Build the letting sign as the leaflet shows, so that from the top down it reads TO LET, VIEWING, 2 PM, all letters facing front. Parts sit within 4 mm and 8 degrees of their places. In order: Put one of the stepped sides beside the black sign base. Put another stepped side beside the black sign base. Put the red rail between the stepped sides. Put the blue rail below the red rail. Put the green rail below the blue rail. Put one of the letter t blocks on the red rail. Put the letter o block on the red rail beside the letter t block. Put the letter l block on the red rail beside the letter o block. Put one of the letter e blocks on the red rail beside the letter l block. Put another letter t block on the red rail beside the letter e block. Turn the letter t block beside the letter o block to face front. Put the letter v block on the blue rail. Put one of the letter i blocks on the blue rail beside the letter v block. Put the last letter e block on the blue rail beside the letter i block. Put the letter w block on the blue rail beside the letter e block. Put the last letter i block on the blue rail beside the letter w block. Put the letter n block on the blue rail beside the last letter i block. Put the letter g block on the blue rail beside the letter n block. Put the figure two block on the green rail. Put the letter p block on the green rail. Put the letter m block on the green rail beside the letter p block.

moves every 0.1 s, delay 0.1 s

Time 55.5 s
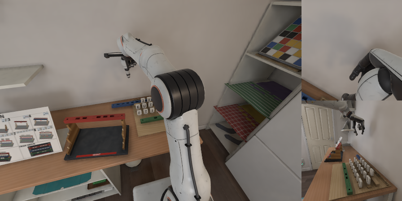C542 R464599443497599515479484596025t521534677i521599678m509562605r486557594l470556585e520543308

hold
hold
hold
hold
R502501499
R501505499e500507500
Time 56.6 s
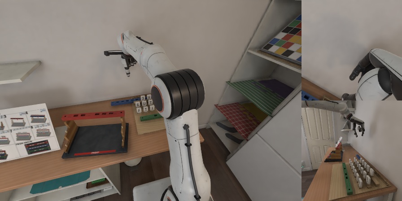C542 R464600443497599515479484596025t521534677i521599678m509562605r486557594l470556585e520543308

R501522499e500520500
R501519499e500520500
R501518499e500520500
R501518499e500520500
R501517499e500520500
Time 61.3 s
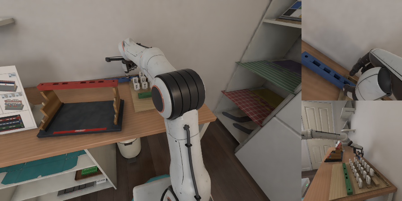C542 R464606443497599516479484596008t529558675i527613679m509562605r486557594l470556585e520543308

Rt501507498i502506499
Ri501506499
Ri500506499
Ri500506500
hold
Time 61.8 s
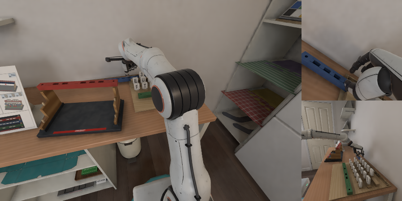C542 R464607443497599516479484596003t531569672i530624678m509562605r486557594l470556585e520543308

R500499499
hold
hold
hold
R501508499
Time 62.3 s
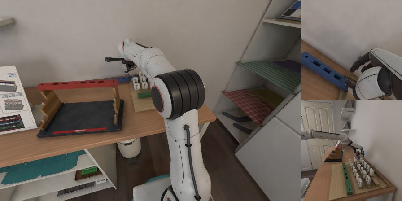C542 R464607443497599516479484596004t531569672i530627679m509562605r486557594l470556585e520543308

R501516498
R501520499
R501518499
R501515499
R501511499
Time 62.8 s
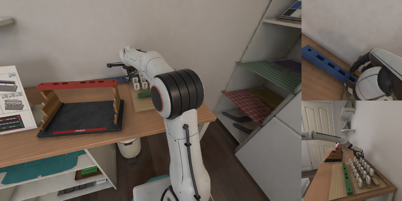C542 R464616443497599516479484596004t531569672i530627679m509562605r486557594l470556585e520543308

R501505499
hold
hold
hold
Ri500492500
Ri501487500
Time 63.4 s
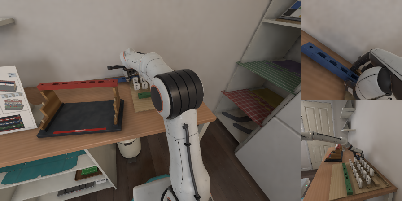C542 R464618443497599516479484596003t531569672i530625679m509562605r486557594l470556585e520543308

Ri501488500
Ri502489500
Rt500501500i502489500
Rt501504499i502489500
Rt501507497i500489500
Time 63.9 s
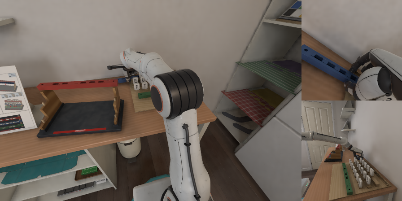C542 R464617443497599516479484596001t530566673i533615679m509562605r486557594l470556585e520543308

Rt501509496
Rt502509495
Rt502510495
hold
hold
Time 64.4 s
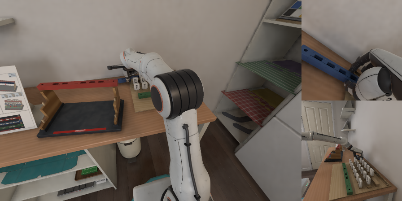C542 R464618443497599516479484596000t531568672i533615679m509562605r486557594l470556585e520543308

R501494499
R501488499
R501483500
R501482500
R500488499
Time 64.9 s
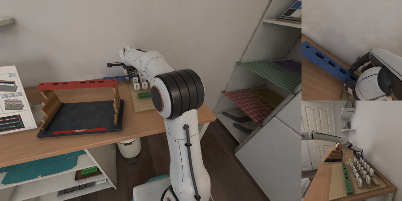C542 R464612443497599516479484596000t531567672i533615680m509562605r486557594l470556585e520543308

hold
hold
hold
R501483499
R501467499
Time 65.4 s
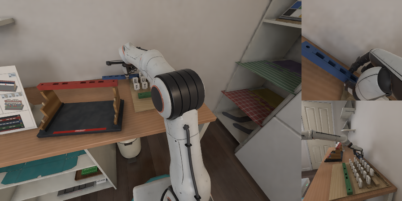C542 R464610443497599516479484596000t531567672i533615680m509562605r486557594l470556585e520543307

R499452496
R497448493
R495446487500501500500
R492449481
R486457472500501499500
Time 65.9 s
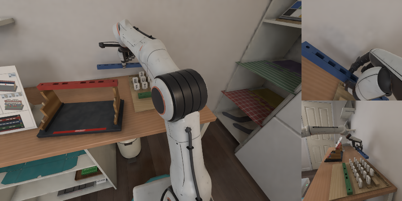C542 R462583437497599516480484597000t532568672i533615680m509562605r486557594l470556585e520541304

R482466463500502499500
R479476455500502499500
R477484451500502499500
R476490451500502499500
R475492450500502499500
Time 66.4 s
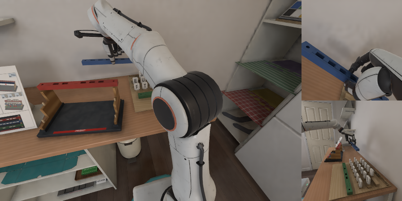C542 R450571414499598517484483597000t532568672i533615680m509562605r486557594l470556585e522537291

R476492450500502499500
R477493450499502499500
R476494449499502499500
R475495450499502499500
R476494450499502499500
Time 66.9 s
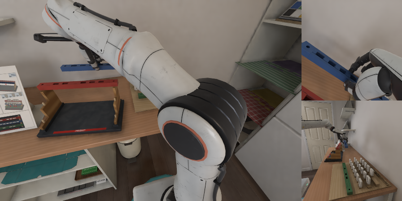C542 R437567388500598519488481598000t532568672i533615680m509562605r486557594l470556585e524535281

R476494450499502499500
R476492450499502499500
R476495450499502499500
R477506452499502499500
R479520458499502499500
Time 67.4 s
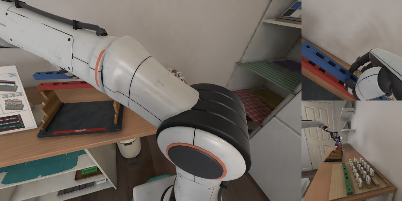C542 R424566361502598519493481598000t532568672i533615680m509562605r486557594l470556585e523535277

R485534470
R491543482499501500500
R497539492499501500500
R500529496
R501514499499500500500
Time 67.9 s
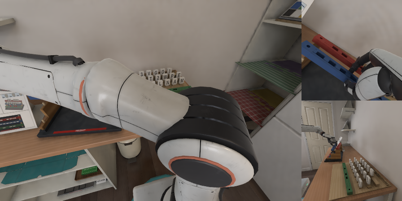C542 R419585352503598519495481598000t532567672i533615680m509562605r486557594l470556585e522534276

hold
hold
hold
R502500500
R502501501
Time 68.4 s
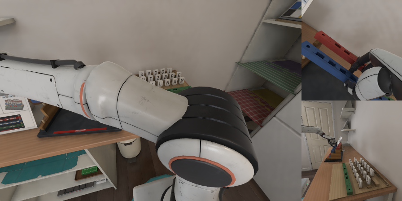C542 R419586352503598518495482598000t532567672i533615680m509562605r486557594l470556585e522535276

R501503502500500499500
R501504502
R501504502501500499500
R502503501501500499500
R501504500
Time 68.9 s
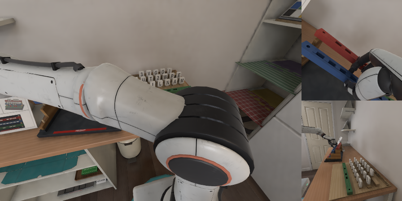C542 R420588353505598519495482598000t532567672i533615680m509562605r486557594l470556585e522535276

R501505500
R501505500
R502505500
R502505500
R501504500
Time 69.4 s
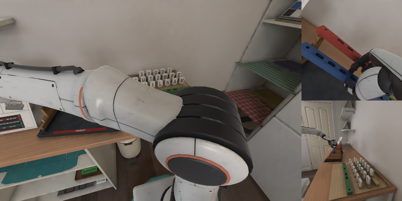C542 R420591353506598519495482598000t532568672i533615680m509562605r486557594l470556585e521535276

R501504500
R501505500
R501504500
R501499500
hold
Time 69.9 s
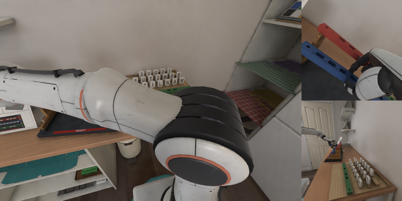C542 R420593353505598519494481598000t532568672i533615679m509562605r486557594l470556585e521535276

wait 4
Rt498501500i500503500
Rt497502500i500513499
Rt496503500
Rt498505499i500512499
Rt501507498i501504500
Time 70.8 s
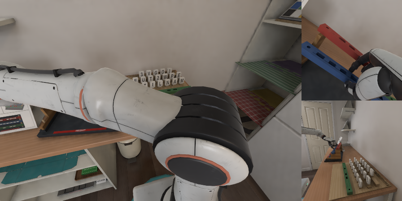C542 R420593353505598519494481598005t529567673i533627679m509562605r486557594l470556585e521535276

Rt501508496i501499501
Rt501507496i501496502
Rt501504497i500496501
Ri500499500
Rt501501498
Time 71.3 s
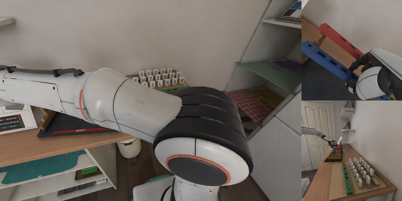C542 R420593353505598519494481598001t530571671i534625680m509562605r486557594l470556585e521535276

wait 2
Rt501504498
R501499500t501506498
R501498499t501508498
R501496498t501509498
R502487497
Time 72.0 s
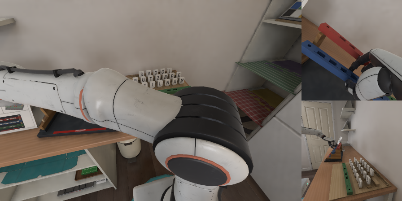C542 R420593353505598519494481598001t531572670i534626680m509562605r486557594l470556585e522535276

R503476498t500505499
R508464501500499500500t500501500
R515458504t499493503i498501500
R528461510499499501500t499492503i497501499
R539471516499498501500i497502499
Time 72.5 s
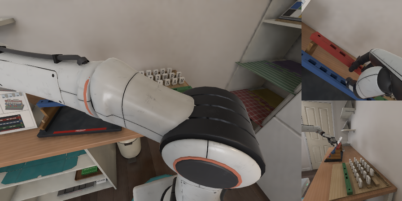C542 R424577354505598519493482598000t531573671i533626680m509562605r486557594l470556585e527534275

R547482522i498502499
R548490523500498500500i499501499
R548495525500498501500
R548496528
R546498530500499500500
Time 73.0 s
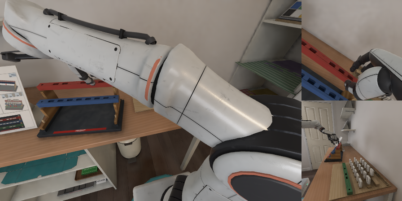C542 R449570366502598517490483598004t530569672i530628678m509562605r486557594l470556585e542533268

R545499533500498500500
R543500534501498501500
R541501536501499501500
R541502537501499500500
R541503538501498500500
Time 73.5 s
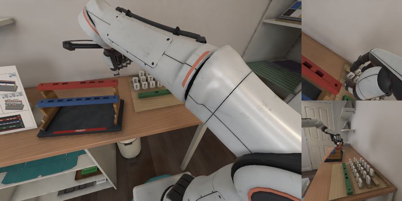C542 R471570385501599516486484598004t530569672i530628678m509562605r486557594l470556585e543534263

R543504535501498501500
R545505532501499501500
R548508526501499500500
R550510520500499500500
R551511513500499500500
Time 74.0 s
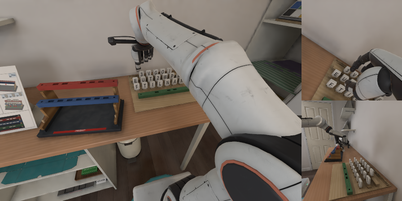C542 R495574401499599515482485597004t530569672i530628678m509562605r486557594l470556585e539534264

R553513507501499500500
R553516502501498500500
R551520499500498500500
R545528497
R539536497500499500500
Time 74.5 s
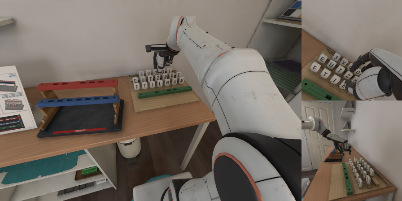C542 R523583404497599515478485596004t530569672i530628678m509562605r486557594l470556585e536534260

R527541498
R518544499499499500500
R510538499
R505529499
R501515498
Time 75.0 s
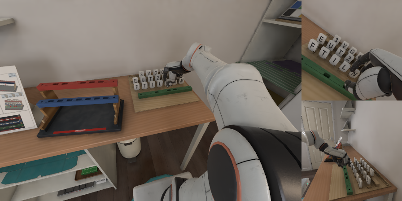C542 R534604403496599514476485596004t530569672i530628678m509562605r486557594l470556585e535534262

R500504499
hold
hold
hold
hold
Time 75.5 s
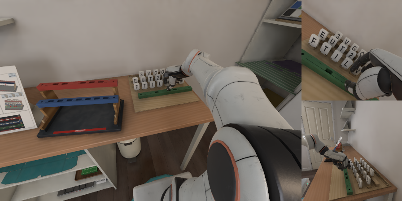C542 R534607403496599514477485596004t530569672i530628678m509562605r486557594l470556585e535534262

hold
R499500500
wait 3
R500508499
R500517499501499500500
R500521499
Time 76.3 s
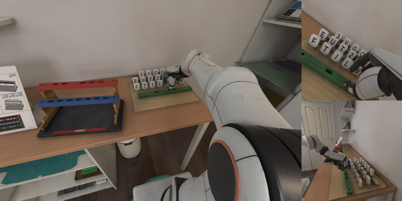C542 R534609403496599514476485596004t530569672i530628678m509562605r486557594l470556585e535534263

R501519499
R501516499
R500512499
hold
R500501500
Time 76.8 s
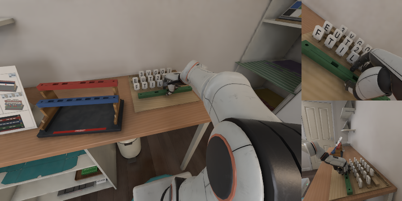C542 R534618403496599515476484596004t530569672i530628678m509562605r486557594l470556585e535534264

hold
Rt501499500
Rt501499499i500491500
Rt501497499i501487500
Rt500499500i501489501
Ri501491501
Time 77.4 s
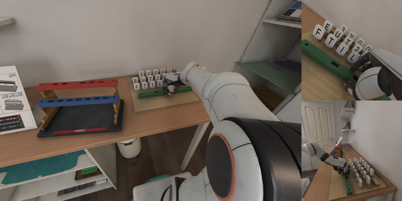C542 R534618403496599515476484596001t531567671i531618678m509562605r486557594l470556585e535534264

Rt499503500i501492501
Rt499506499i501491500
Rt498509498i500491500
Rt501510497
Rt502511496
Rt501509496
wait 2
R500495500
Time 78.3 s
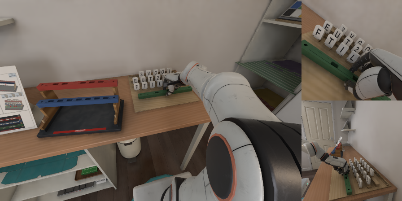C542 R534618403496599515476484596000t531569673i532617680m509562605r486557594l470556585e535534264

R500489500
R500484500
R500483499
R500488500
hold
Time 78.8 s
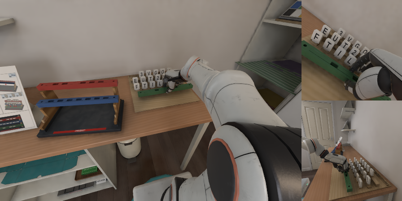C542 R534611403496599515476484596000t531569673i532617680m509562605r486557594l470556585e535534263

hold
hold
R500484499
R499468499500501501500
R497454499
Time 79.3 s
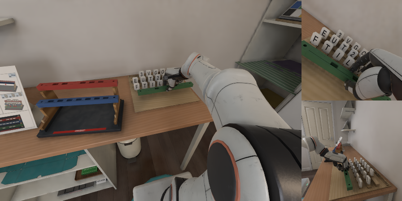C542 R533605403496599515476484596000t531569673i532617680m509562605r486557594l470556585e535534261

R493448500500501500500
R487447499
R480449498500501500500
R470456498
R460463498500501500500
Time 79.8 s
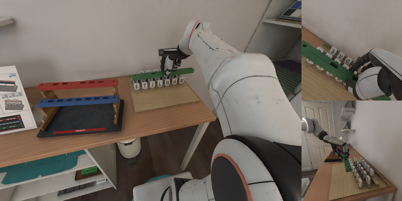C542 R526581403496599516478484596000t531569673i532617680m509562605r486557594l470556585e536534259

R452476497500502500500
R448486495
R446491491500501501500
R448492487
R448492483500501501500
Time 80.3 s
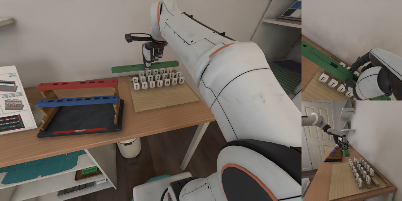C542 R497570398497599515482485597000t531569673i532617680m509562605r486557594l470556585e540534261

R449492479500501501500
R453492475500501501500
R453492471
R455493469500501501500
R457495467
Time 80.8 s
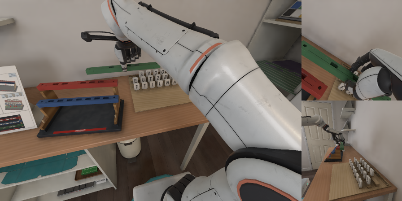C542 R471567385498599516485484597000t531569673i532617680m509562605r486557594l470556585e543534263

R458497465499501501500
R460500464
R461503462499500501500
R461505460499501501500
R464508460
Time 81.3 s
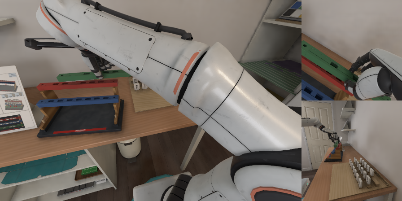C542 R448567364497598517488483598000t531569673i532617680m509562605r486557594l470556585e543534267

R466511461498501500500
R466516460
R468521462
R471530465498500500500
R476537470498501501500
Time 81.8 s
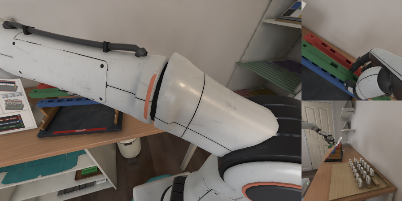C542 R432575345497599517490483598000t531569673i532617680m509562605r486557594l470556585e540533270

R484543480
R490545487499501500500
R496540494
R499529498
R502515500
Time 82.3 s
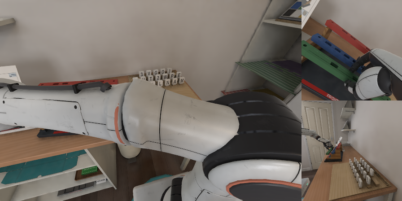C542 R424598337498599516492484598000t531569673i532617680m509562605r486557594l470556585e534533272

hold
hold
hold
hold
hold
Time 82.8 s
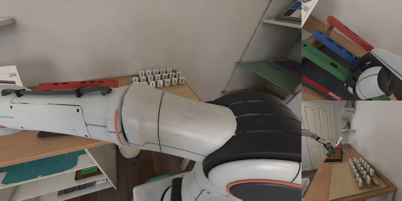C542 R424599337498599516492484598000t531569673i532617680m509562605r486557594l470556585e535533272

hold
hold
hold
R501500501
R501502502
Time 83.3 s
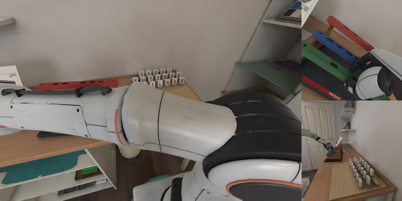C542 R424600337498599516492484598000t531569673i532617680m509562605r486557594l470556585e535533272

R501503503
R501504503500500501500
R501504503
R501504502
R501504500
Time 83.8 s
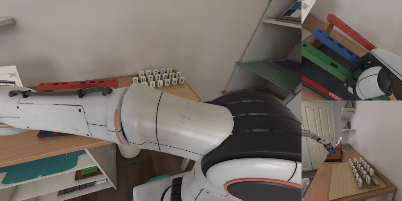C542 R424602338497599515492484598000t531569673i532617680m509562605r486557594l470556585e534533272

R501505500
R501504500
R501504500
R501504500
R501505500
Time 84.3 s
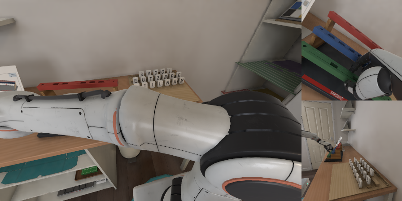C542 R424605338497599515492484598000t531569673i532617680m509562605r486557594l470556585e534533272

R501505500
R501504500
R501503500
hold
R501501500
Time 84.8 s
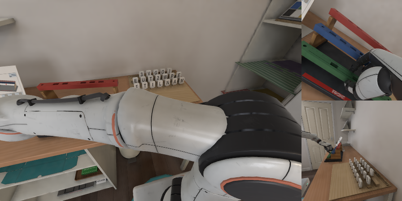C542 R424607338497599516492484598000t531569673i532617680m509562605r486557594l470556585e534533272

hold
hold
R501499500
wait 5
Rt499499499i500511500
Rt499498498i500513499
Rt498496499i500513499
Rt500498499i500505499
